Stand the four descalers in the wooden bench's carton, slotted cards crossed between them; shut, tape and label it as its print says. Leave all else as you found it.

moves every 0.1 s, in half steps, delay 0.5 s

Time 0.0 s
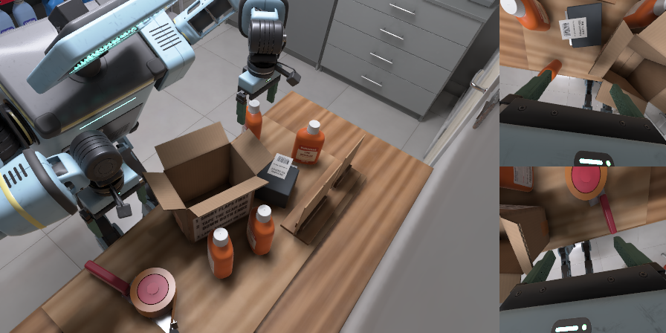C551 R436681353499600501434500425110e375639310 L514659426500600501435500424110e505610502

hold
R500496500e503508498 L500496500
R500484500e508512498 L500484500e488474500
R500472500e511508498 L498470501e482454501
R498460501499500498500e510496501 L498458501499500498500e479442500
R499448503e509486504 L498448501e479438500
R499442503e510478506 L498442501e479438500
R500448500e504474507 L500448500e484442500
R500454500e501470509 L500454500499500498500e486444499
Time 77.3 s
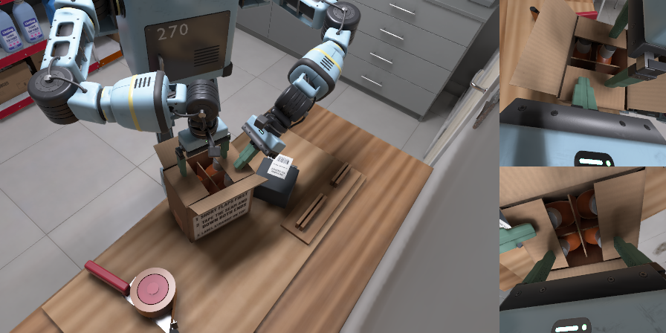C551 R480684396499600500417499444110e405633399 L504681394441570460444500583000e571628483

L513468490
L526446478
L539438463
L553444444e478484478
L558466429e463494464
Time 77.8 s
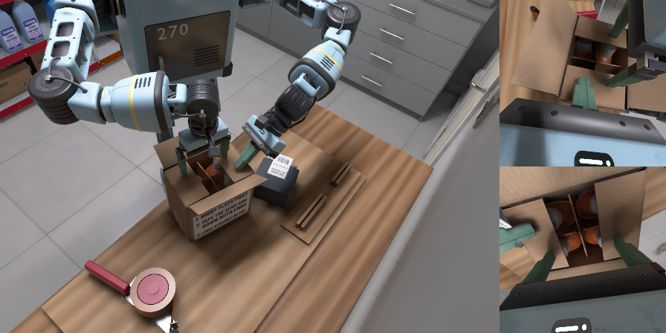C551 R480684396499600500417499444110e405633399 L504681394442571460444500583000e571627483

L549494425
L535524429
L518544448
L500564472
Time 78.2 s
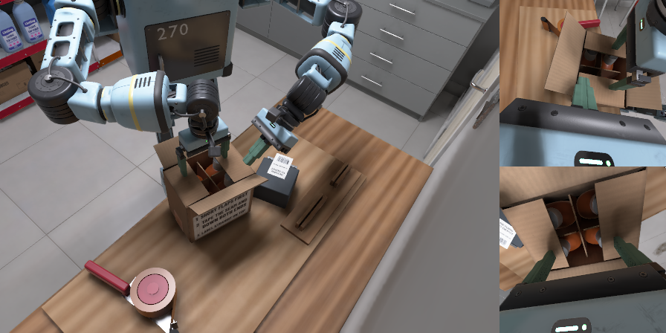C551 R480684396499600500417499444110e405633399 L511669388442571460444500583000e571624482

L487552498
L480514517
L479480528
L475474536e536472523
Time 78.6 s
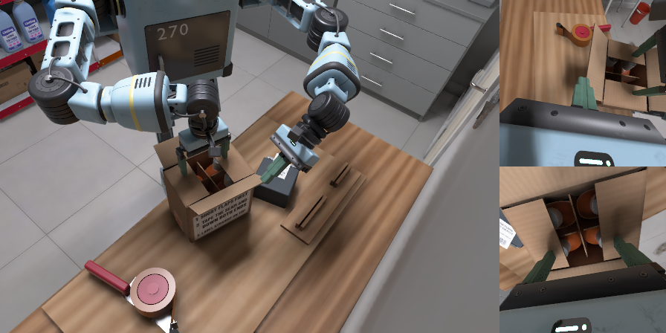C551 R480684396499600500417499444110e405633399 L520669373441570460444500583000e560626473

L474476538
L472478539
L471484542
L470490543
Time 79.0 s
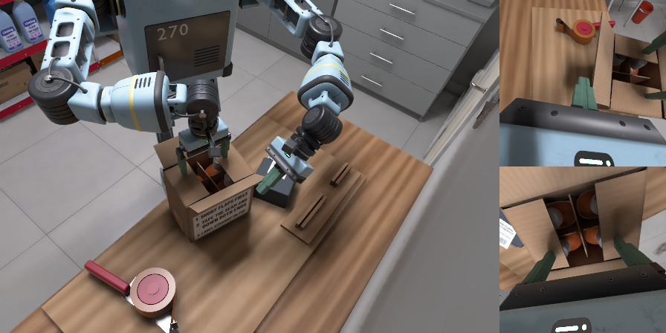C551 R480684396500600500417500444110e405633399 L517675373441570459444501583000e557631471

L473504541
L474516538
R498496501 L478530534e512500512
R495482503500500500491 L483542526e506508506
